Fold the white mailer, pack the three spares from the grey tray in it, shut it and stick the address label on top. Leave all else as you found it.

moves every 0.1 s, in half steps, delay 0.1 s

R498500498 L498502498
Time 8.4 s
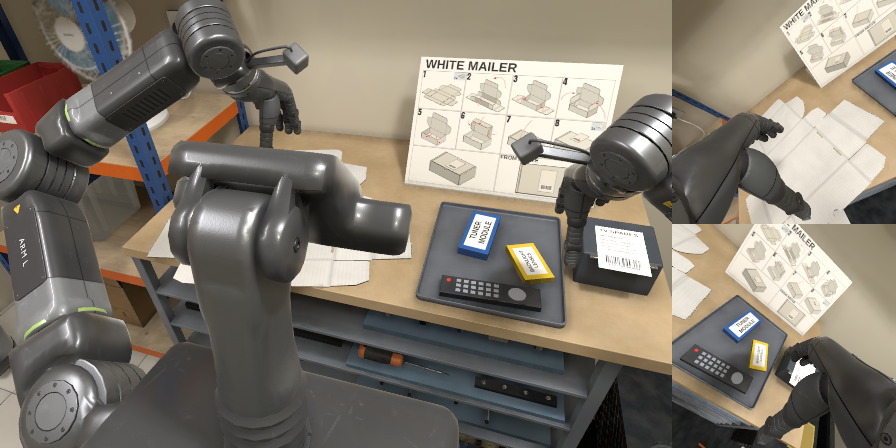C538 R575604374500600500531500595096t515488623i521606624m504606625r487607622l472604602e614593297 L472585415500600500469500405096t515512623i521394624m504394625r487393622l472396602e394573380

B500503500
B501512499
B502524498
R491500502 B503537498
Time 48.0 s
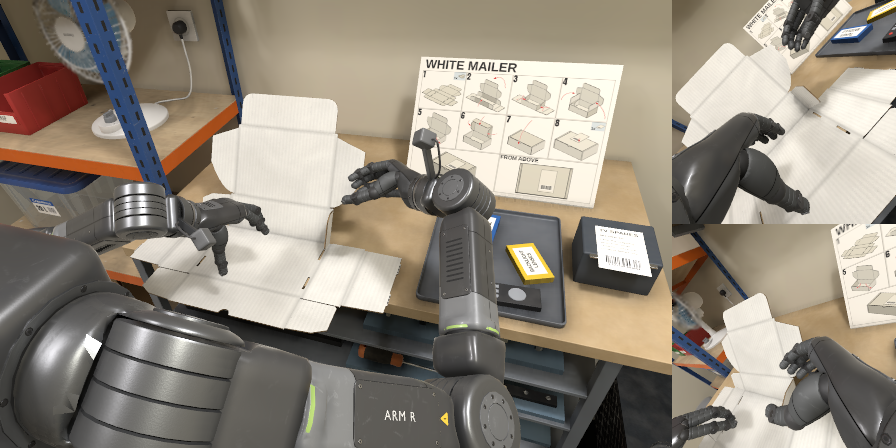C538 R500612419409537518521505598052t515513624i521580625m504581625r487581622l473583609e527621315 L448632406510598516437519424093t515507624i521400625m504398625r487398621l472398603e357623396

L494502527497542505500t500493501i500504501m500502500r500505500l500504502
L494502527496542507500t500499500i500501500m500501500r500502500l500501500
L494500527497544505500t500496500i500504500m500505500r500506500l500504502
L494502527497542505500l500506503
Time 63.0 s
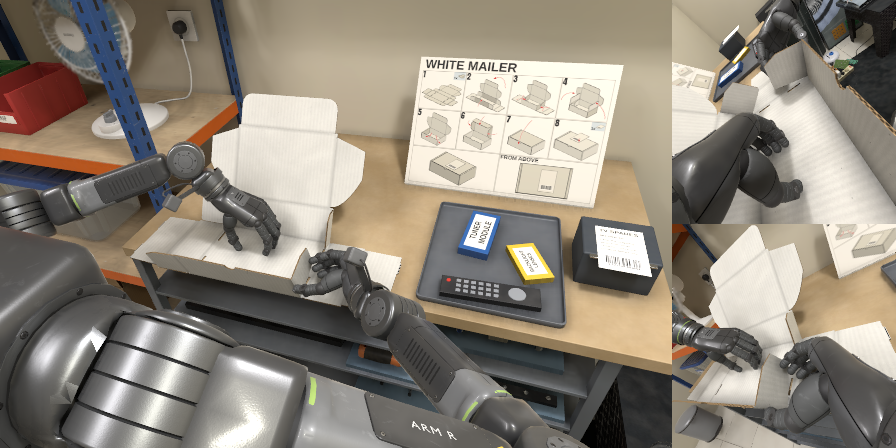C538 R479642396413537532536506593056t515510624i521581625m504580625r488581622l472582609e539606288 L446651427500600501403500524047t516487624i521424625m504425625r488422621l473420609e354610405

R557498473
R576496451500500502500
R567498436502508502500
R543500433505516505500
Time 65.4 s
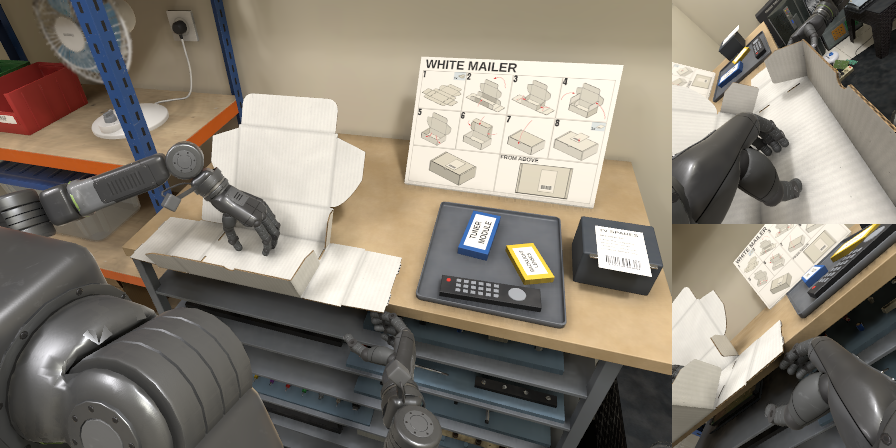C538 R502662381432518572573501569052t515513625i521580625m504580625r488581622l472582609e496636258 L446650427500600500403500524045t515484624i520423625m504423625r487421621l473419609e353610405

L496400491500486498500t500506500i500494500m500494500r500495500l500496500
L492414480500470500500t500501500i500499500m500499500r500499500l500500499
L490442469500452500500t500505500i500496500m500495500r500496500l500496500
L489470465500442500500t500501500i500499500m500499500r500500501l500499500
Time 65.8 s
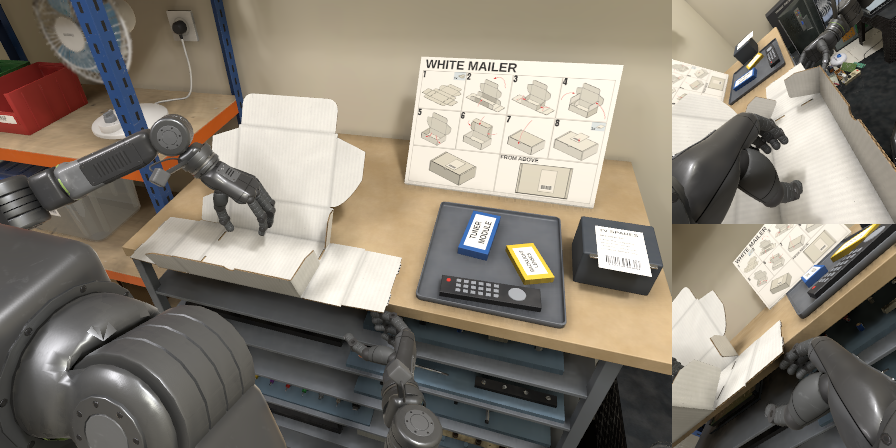C538 R502662381432518572573501569052t515513625i521580625m504580625r488581622l472582609e496636258 L445634425500600500401500515055t515488624i521418625m504418625r487417621l473416609e351604408

L488494461498438500500t500504500i500496500m500496500r500497500l500497500
L488500461498436500500t500501500i500499500m500500501r500499500l500500499
L490502459498436500500t500504500i500497500m500497500r500496500l501499500
L490502461500436500500t500501500i500500501m499500500r500499500l500499500
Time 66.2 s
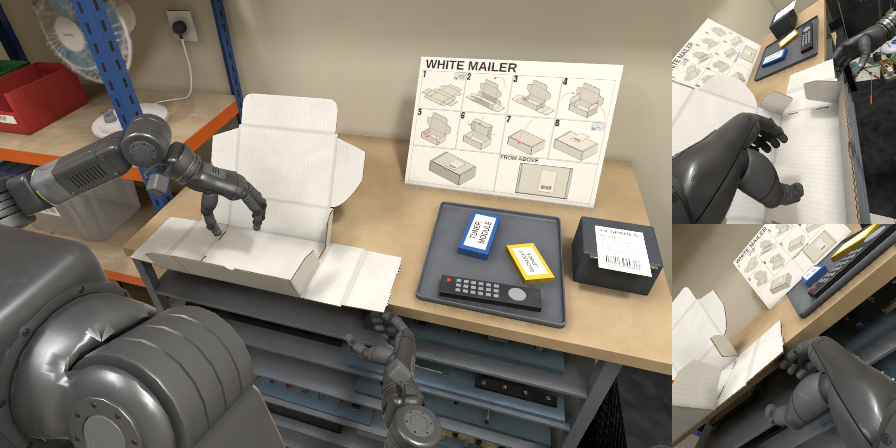C538 R502662381432518572573501569052t515513625i521580625m504580625r488581622l472582609e496636258 L443630418500600500403500474061t515491624i521415625m504415625r487415622l473413609e345604406

L490502461500436500500t500503500i500497500m500497500r500497500
L488504459500434500500t500501500i500499500m500499500r500499500l500498500
L490504459498434500500t500503500i500497499m500497500r500497500
L490502461498436502500i500498500
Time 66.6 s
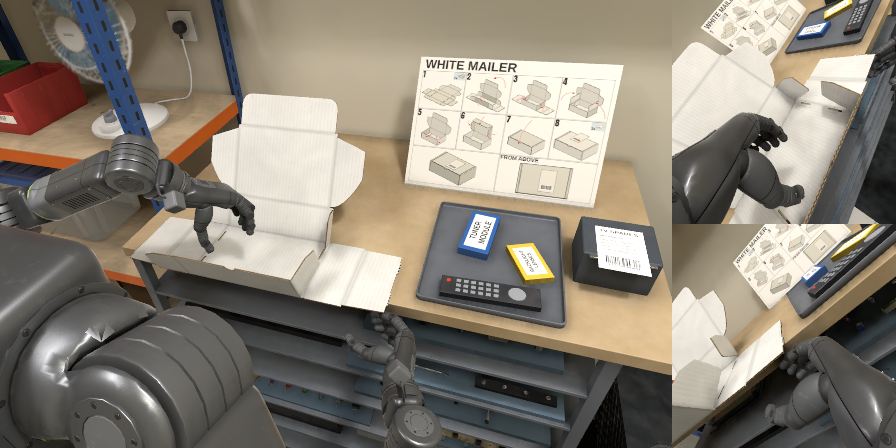C538 R502662381432518572573501569052t515513625i521580625m504580625r488581622l472582609e496636258 L441629410501600501424501435065t515493624i521413625m504413625r487412622l472411609e348609405

L492502472500452502500l500498499
hold
hold
Ll500500501
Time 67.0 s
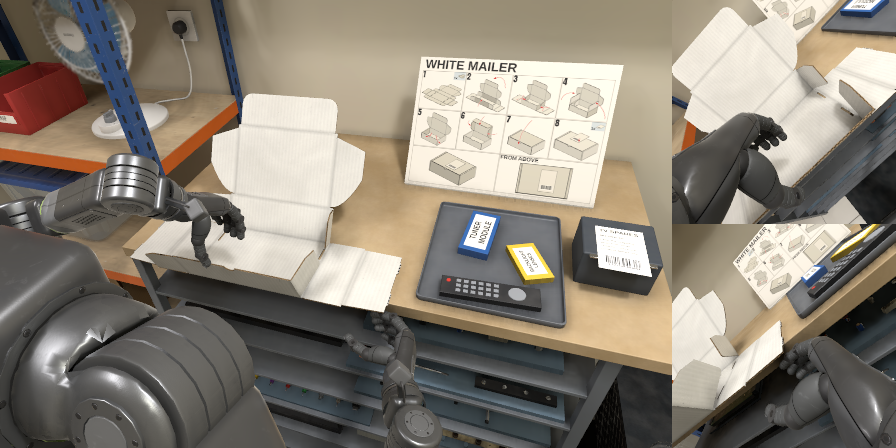C538 R502662380432518572573501569052t515513625i521580625m504580625r488581622l472582609e496636258 L440629404501600501449501414069t515495624i521411625m504411625r487410622l473409608e356612404

Ll500500501
hold
hold
L500504500
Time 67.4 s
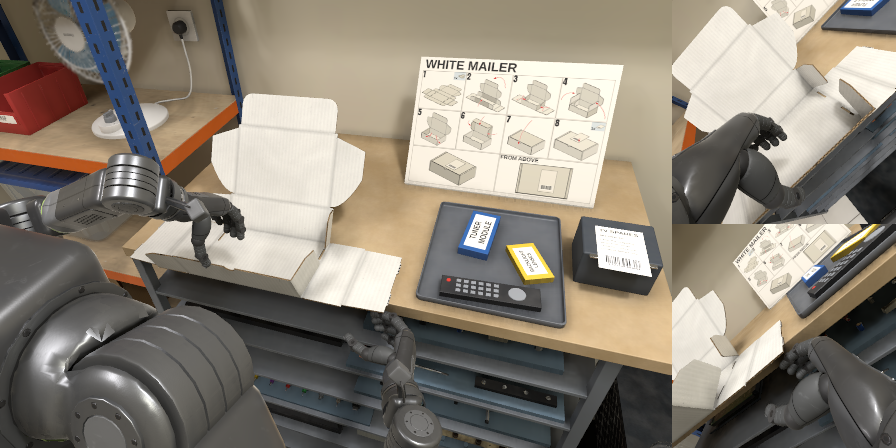C538 R502662381432518572573501569052t515513625i521580625m504580625r488581622l472582609e496636258 L440629404500600501448501414069t515495624i521411625m504411625r487410622l473409609e356612404

hold
L500504502
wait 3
L498542502e485510493
L500580502e475526482
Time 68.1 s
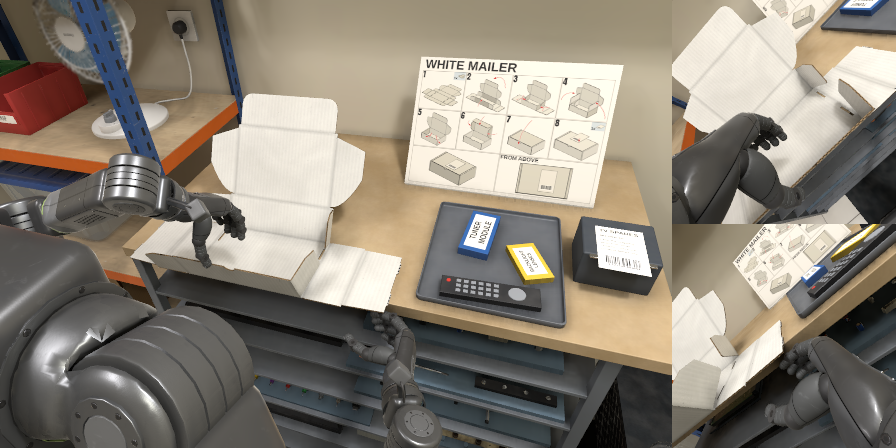C538 R502662381432518572573501569052t515513625i521580625m504580625r488581622l472582609e496636258 L440629404500600501448501414069t515495624i521411625m504411625r487410622l473409608e357612404

L499604504e471536473
L501596506e477534475
L501574506e482524480
L501548504498500500500e490514488
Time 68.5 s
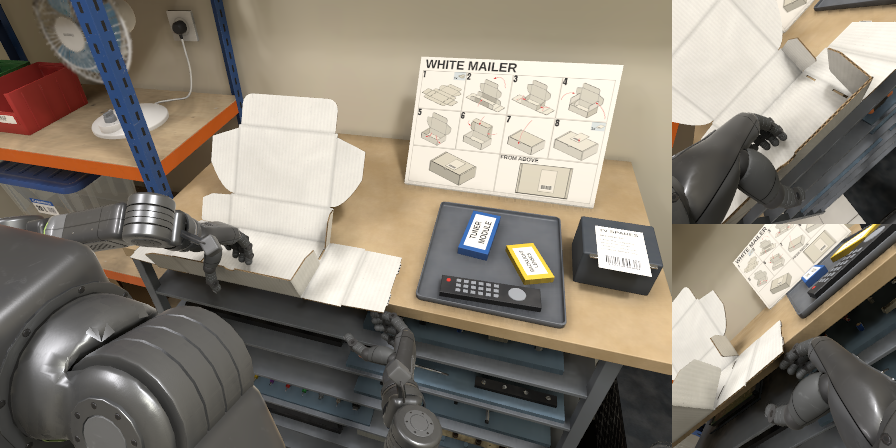C538 R502662381432518572573501569052t515513625i521580625m504580625r488581622l472582609e496636258 L440648405500600500448500414069t515495624i521411625m504411625r487410622l472409608e352618400

L501524506489500504500e504500499
L502518509479498514500
L505514515464498523500m500498501
L506510520453500531500i500498500
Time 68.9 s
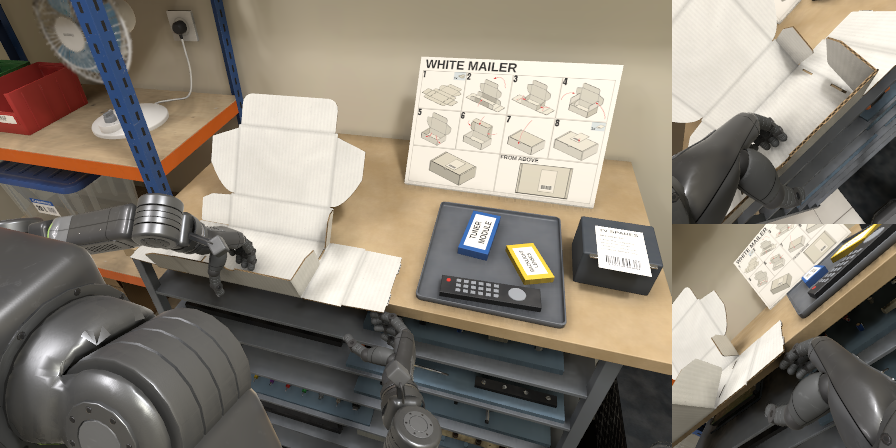C538 R502662380433518572573500569052t515513625i521580625m504580625r488581622l472582609e496636258 L441650406497600494449493414067t515495624i521413625m504413625r487410622l472409608e352618399

L507510524444500535500m500496501
L506510522446500534500i500494500
L501512513462500523500i500491500m500493501
Li500488501m500491502
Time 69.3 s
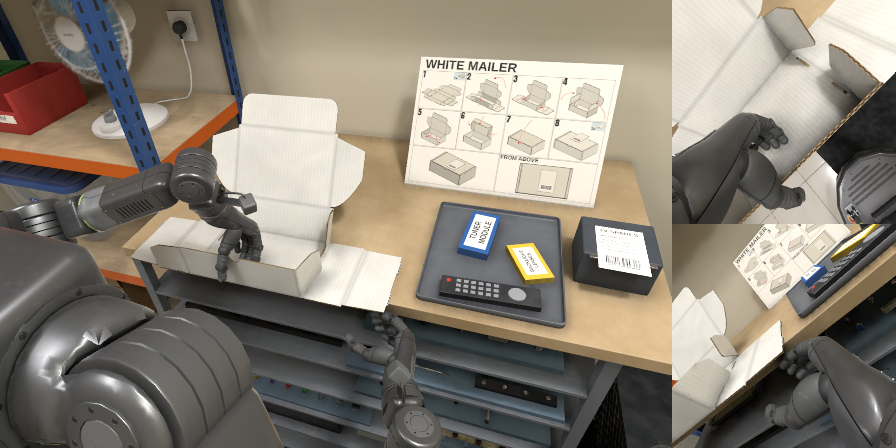C538 R502662380432518572573501568052t515513625i521580625m504580625r488581622l472582609e496636258 L443647409479591463453458422063t515496624i521419625m504416625r487411621l472409608e363613403

L494518499492500507500i500487501m500490502
L492520498i500485500m500489501
Li500484499m500488500
Li499483499
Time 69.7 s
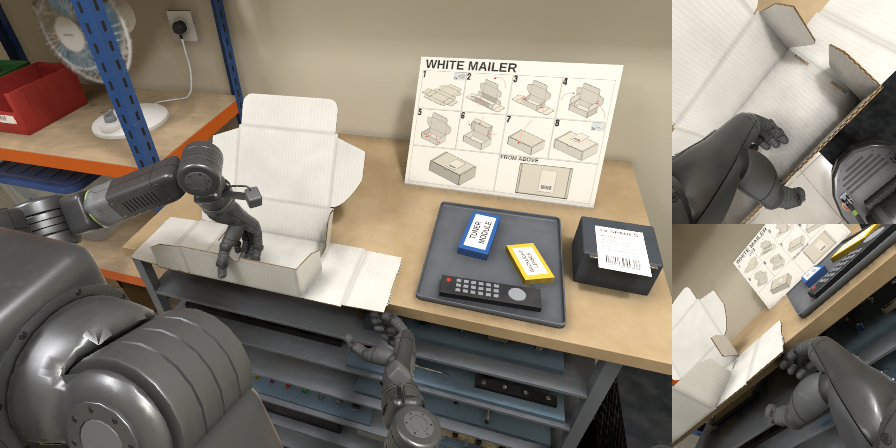C538 R502662380432518572573501569052t515513625i521580625m504580625r488581622l472582609e496636258 L443646409477589461454455424065t515496624i521417626m504415625r487410622l472409608e366612404

Li499482499m500488501
R502482502500500498500 Li499481498m500488501
R505452503503498497500 Lt500499501i500480497m500488501
R505432503511488486500 Li500479497
R505430507522476474500e521492507 Li500478497m500488501
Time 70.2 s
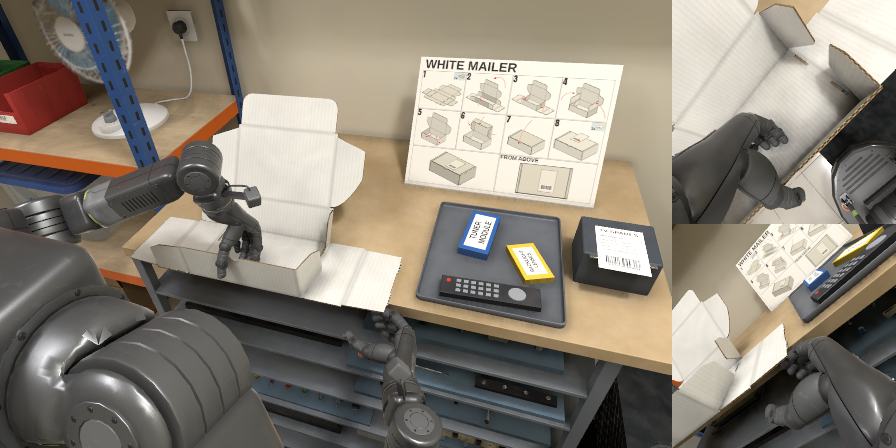C538 R502658380432518572573499569052t515513625i521580625m504580625r488581622l472582609e498634257 L442646409478589461454455424066t515496624i521416626m504412625r487410622l472409608e366612404

R499436512528470465500 Li499478496
R497442516530468463500 Lt500502500i500479497m500489501
R492450519530466463500 Lt500498500i500495499m500499501r500506500l500505501
R491458525531466462500 Lt500493500i500501500m500502500r500507500l500507501
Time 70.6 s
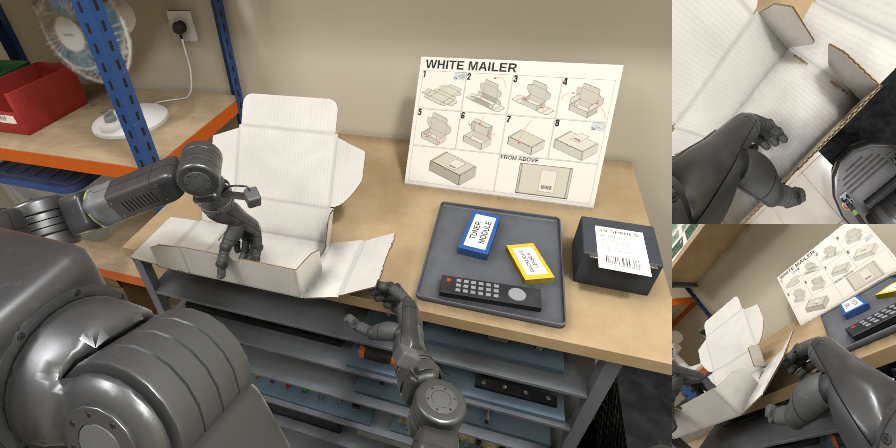C538 R502644381424522562556473578052t515513625i521580625m504580625r488581622l472582609e502634260 L442646409477589461454455424068t515496625i521415626m504412625r487410622l472409608e366612404

R490464529531466462500 Lt500489500i500503500m500502500
R485466532531466462500 Lt500491500i500501500
R481468533530466463500i501502501 Lt500494500i500501500m500502501r500505500l500504500
R480470537530466463500e537498575 Lt500497500r500505500l500504500
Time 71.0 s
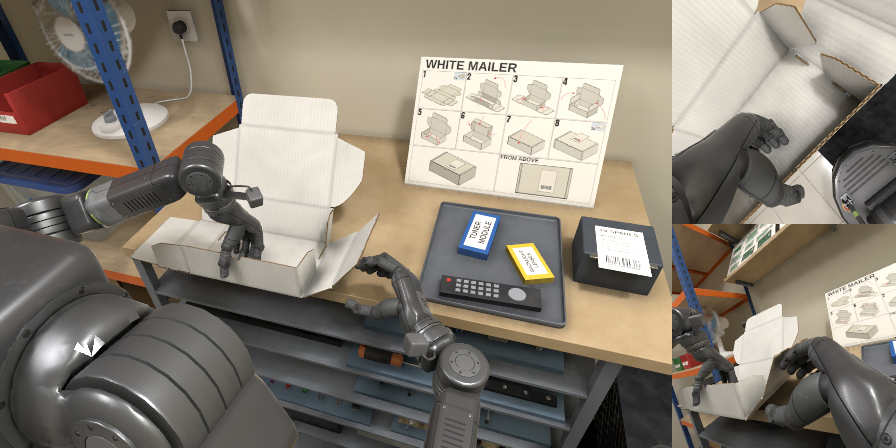C538 R500637385418531549527445579051t515513625i521579625m504580625r488581622l472582609e506637272 L443647410477589461454455423060t515492625i521420625m504416624r487417622l473416609e366612404

R481472541530466463500i501503500e540494582 Lt500498500i500499500
R483474543530468463500e537490588 Lt500499500
R482478547530468463500 Lt499500500
R479480549529468461500i500502500 Lm500498500
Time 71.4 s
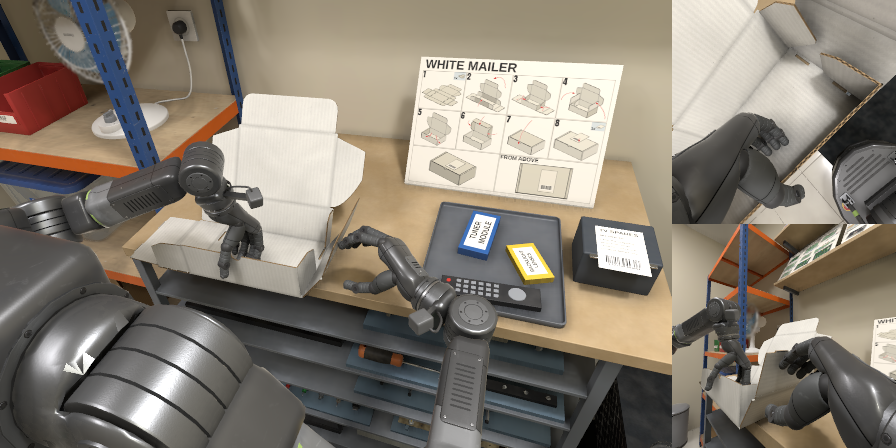C538 R497631392417542537493427568052t515513625i522580625m504580625r488581622l472582609e513636288 L443647410477589461454455423058t515493624i521421625m504419625r487422622l472420609e366612404

R475480550529468461500 Lt500499500
R475482550529468461500t500501500i500501500 Lt500499500i500497501
R471484551528468463500i499500500
R467486548525468467500i499499500m500499500r500499500
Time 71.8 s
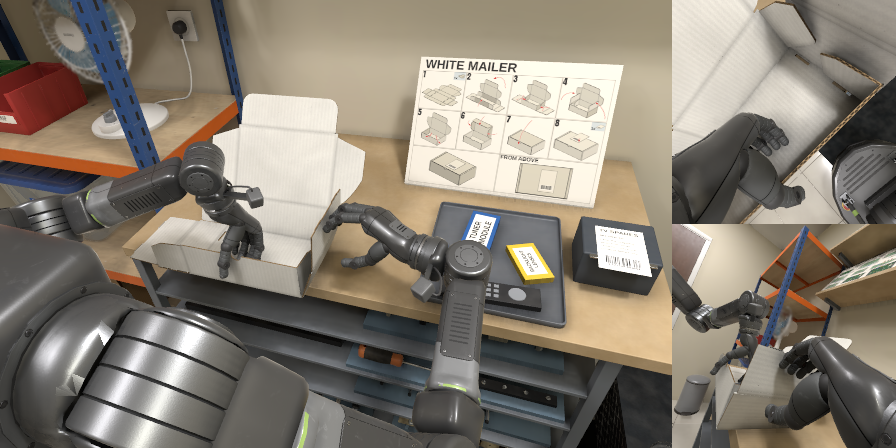C538 R493627401423557529460421547052t515513625i522580625m504580625r488581622l472582609e518632307 L443647410477589461454455424059t515494624i521421625m504419624r487422622l472420609e366612404

R460492543519470469500t500502499r500497500l501498500
R456500534510474473500t500509499i500496500m500498500r500494500l501495500
R458508526500482469500t501520497i500490499m500495500l500495500
R463512519492490461500t502530492i500484497m500491498l500496500 Lt499499500
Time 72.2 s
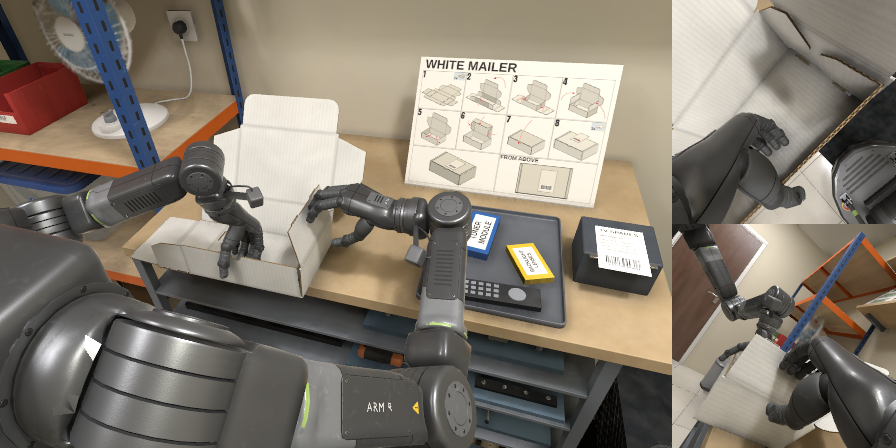C538 R486626409431569523436427525047t515517624i521578625m504579625r488578622l473580609e518627324 L443647410477589461454455424060t516495624i521422625m504419624r487422622l472420609e366612404

R473520511489496455500t502523494i500486498m500491499
R478526506487498454500t499487503i500505501m500500501r500499500
R485526503489500467500t498478506m500503502
R491516502494500482500m500505502
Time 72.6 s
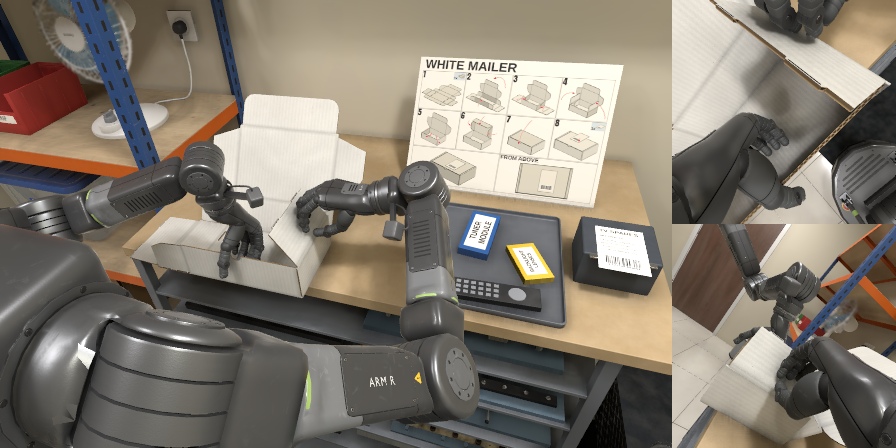C538 R482629412451586515418449525013t517539620i521565624m504570624r488574621l473576609e520622329 L443647410477589461454455424060t515495624i521422625m504419624r487422622l472420609e366612404

Ri500506501
hold
R496506501i500504501m500502502
L491518494500500500500
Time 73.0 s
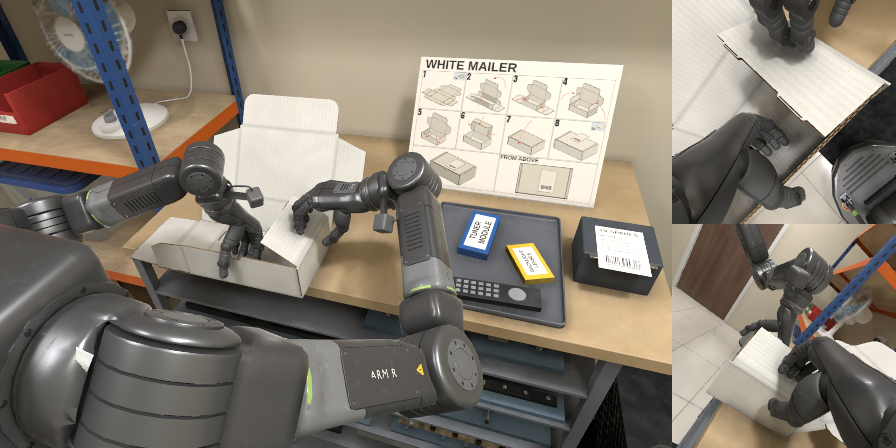C538 R481631412458590513414456526037t515521624i521572625m504573625r488574622l473576609e521620330 L443647410477589461454455424060t515495624i521422625m504419624r487422622l472420609e366612404

L488520489518500492500
L483520484535502481500
L480512479542502476500t500500501i500489500m500492501r500492500l500498500
Rm500503501 L480490477539500478500r500489500l500495500e449510491
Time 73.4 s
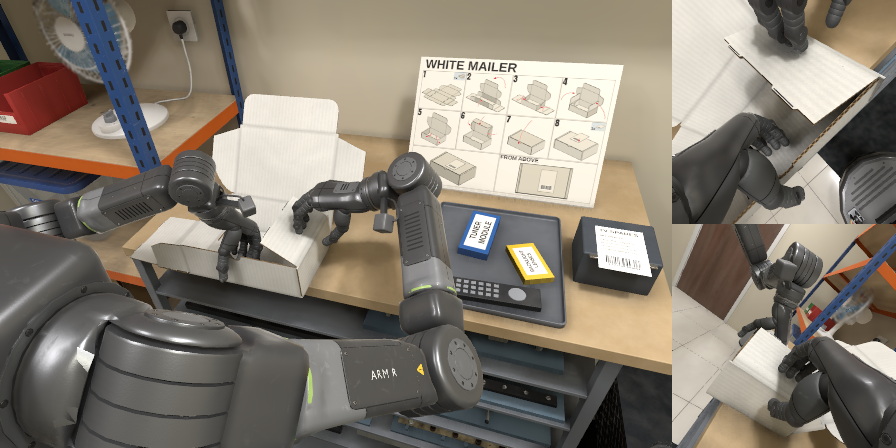C538 R481631412458590512414456526038t515520624i521574626m504573625r488574622l473576609e521620330 L442648409484595473451468419059t515494624i522422625m504419624r487422622l472420609e361614402

L487448483528500483500i499492500l500493500e478488506
Ri501501500 L491410492517500489500i499501500m499500500r500499500e498468520
Ri500499500 L486396507506498493500t500492500i500507500m500503500e501458525
Ri500498500m500499499 L470408524498496489500t500499499i500504500m500503500r500503500l500502500e477460520
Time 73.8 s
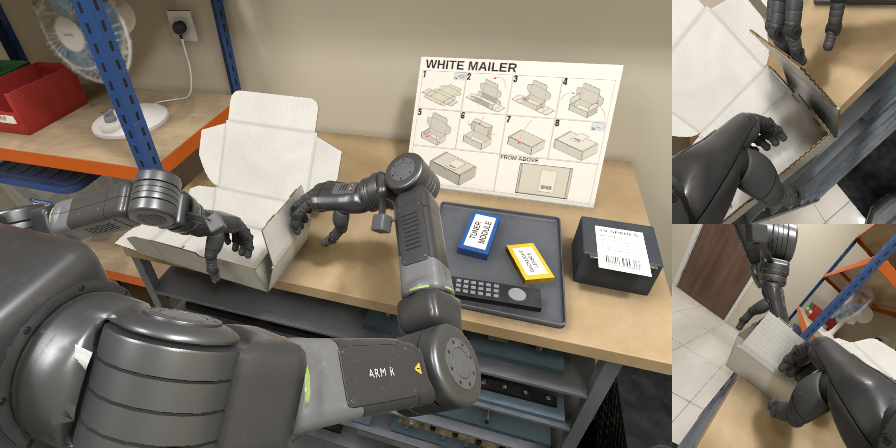C538 R481631412458590512414457527040t515520624i521576626m504576626r488574622l473576609e520620330 L440640407497600493449492415068t515495625i521413625m504412625r487412622l472413609e354614403

Rm500498499 L445442550491492484500t500498499m500504500r500503500
L420472569487490477500t500497499i500501500m500505500r500505500l500503500
L406492576485488472500t500494500i500504500m500501500
L406496576486488470500t500499500i500501500m500501500r500501500
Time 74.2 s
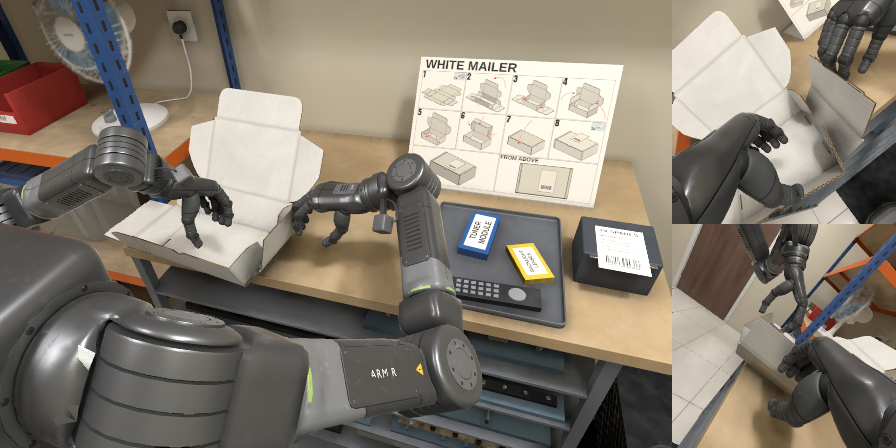C538 R481631412458590512414456527038t515520624i521574626m504574625r488574622l473576609e520620330 L431626416507599489452494412059t515491624i521417625m504417625r487416622l472415609e343609404

L408498577486488470500t500499500i500501500r500502500l500502500
L414498578487488473500t501489499i500505500m500504500r500504500l500504500
L424504586487486473500t500497500i500503500m500503500r500503500l500502500
L445508595485486474500t500497500i500504500m500505500r500504500l500503500
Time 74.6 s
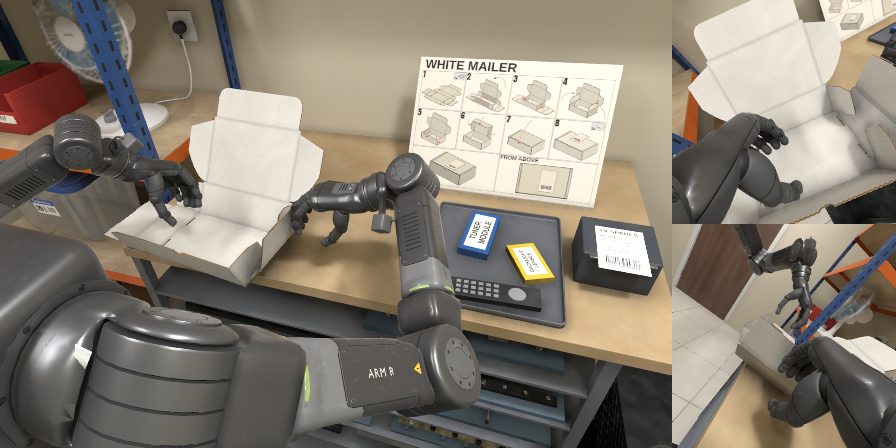C538 R481631412458590512414456527038t515520624i521574626m504574625r488574622l473576609e520620330 L414625431528594481458494410051t515485624i521421625m504418625r487420622l472418610e320607394

L478516602487488477500t500498500m500501500
L506520608486490481500t500489499i500506500m500502500r500504500l500504500
L522522609487490483500t500499500i500502500m500503500l500501500
L522520597489490485500t500495500i500503500l500502500
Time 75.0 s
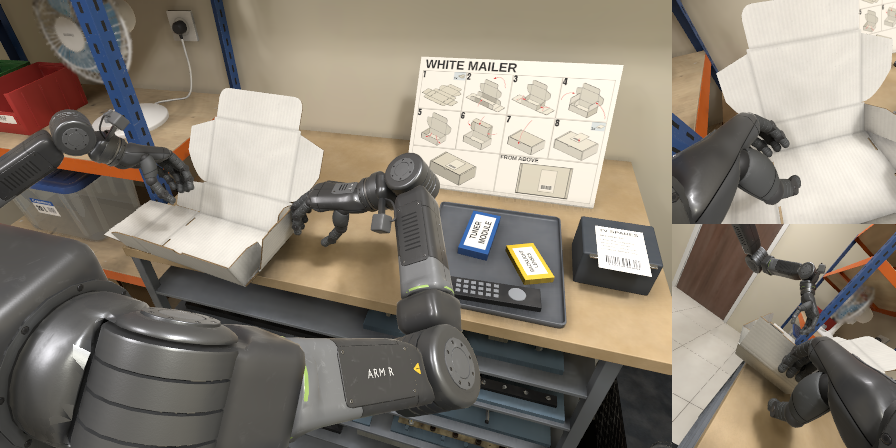C538 R481631412458590512414456527038t515520624i521574626m504574625r488574622l473576609e520620330 L408627451544586475464491407040t515479624i521426625m504422625r488424622l472422610e319608393

L515514556494494491500t500504501i500499500m500503500
hold
hold
hold
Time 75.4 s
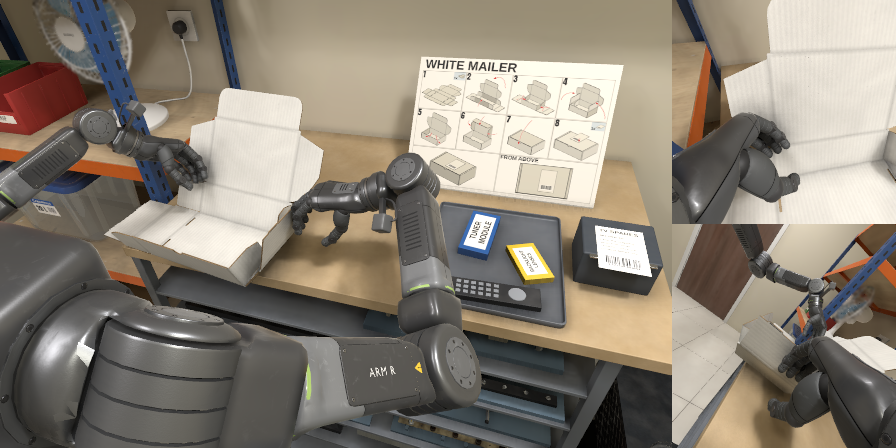C538 R481631412458590512414456527038t515520624i521574626m504574625r488574622l473576609e520620330 L411630464552581471467488406038t515479624i521427625m504426625r488426622l472424610e328609398

hold
hold
L502502498
L503500497
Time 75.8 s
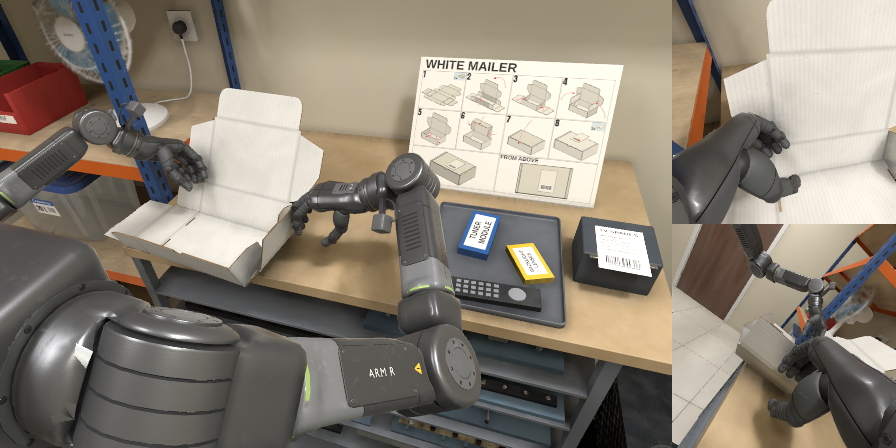C538 R481631412458590512414456527038t515520624i521574626m504574625r488574622l473576609e520620330 L411630464551581472467488406039t515480625i521426625m504426625r488426622l472424610e327609398

hold
hold
hold
L516490452512502511500t500499500i500501500m500501500r500501500l500501500
L532482407524506523500t500498500i500502500m500502500r500502500l500502500e473490492
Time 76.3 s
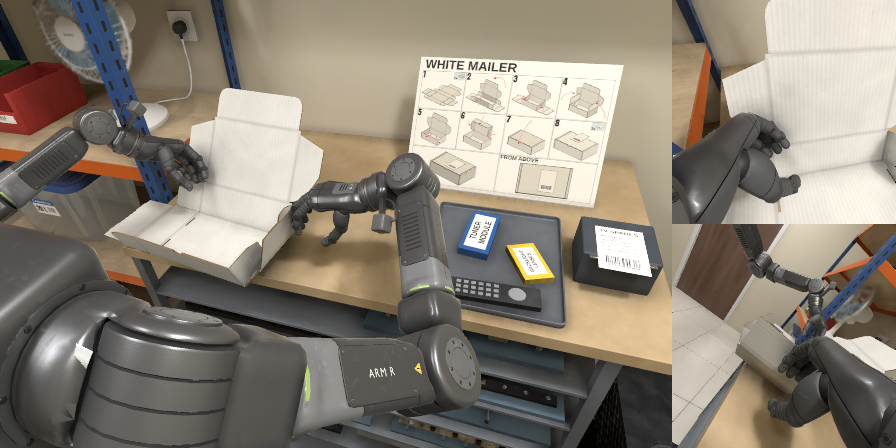C538 R481631412458590512414456527038t515520624i521574626m504574625r488574622l473576609e520620330 L412630464551581472467488406039t515480625i521426625m504426625r488426622l472424610e328609398

L543476376530508531500t500495499m500501500
L539480375530508531500t500498500m500502500r500502500
L534486376529508529500t500497500i500501500m500501500l500501500
L528494375528508531500t500494499i500503500m500502500r500501500l500502500
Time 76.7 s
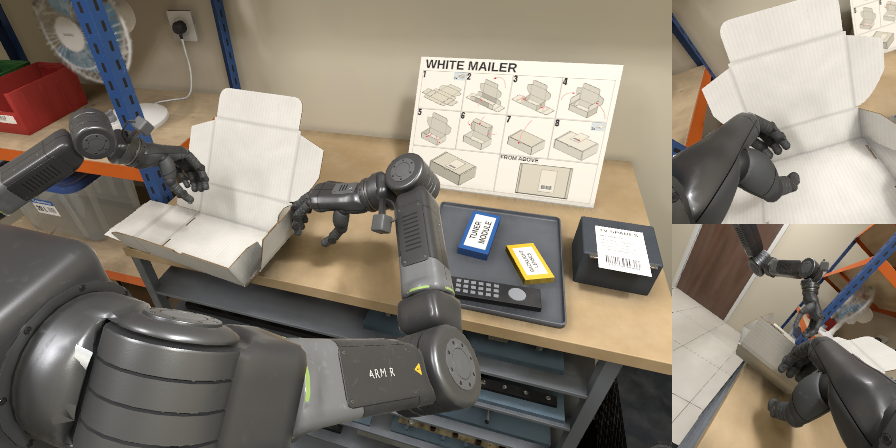C538 R481631412458590512414456527038t515520624i521574626m504574625r488574622l473576609e521621330 L418626444535593486465499406034t515477624i521428625m504428625r488428622l472425610e324608397

L523500374528508531500t500499500i500501500m500501500
L519504373528508531500t500495499i500503500m500502500r500501500
L514518384523506525500t500503500i500500501m500501500
L508532404518504520500i500500501
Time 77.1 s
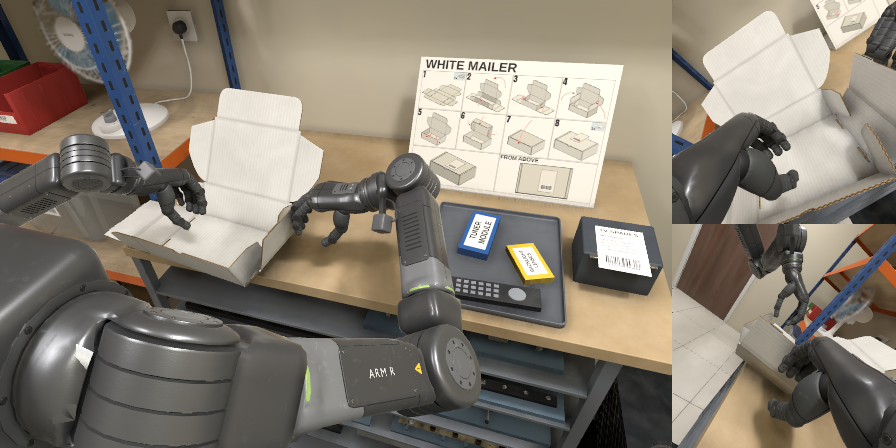C538 R481631412458590512414456527038t515520624i521574626m504574625r488574622l473576609e520621330 L422625420516599504459510409028t515473624i521430625m504430625r488429622l472427610e330610399

L502528441510504512500i500499500
L499516475
hold
Lt500500501
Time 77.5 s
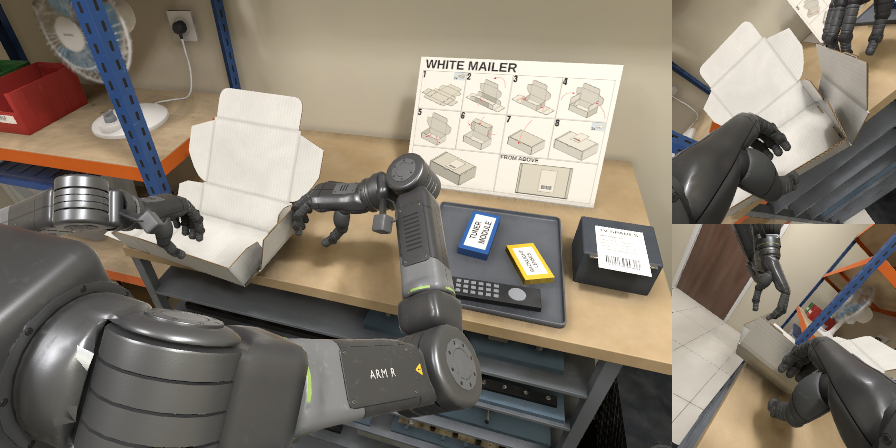C538 R481631412458590512414456527038t515520624i521574626m504574625r488574622l473576609e520621330 L423629408507599513456515411031t515476624i521430626m504430625r488429622l472427610e337614399

hold
hold
hold
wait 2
L498520500
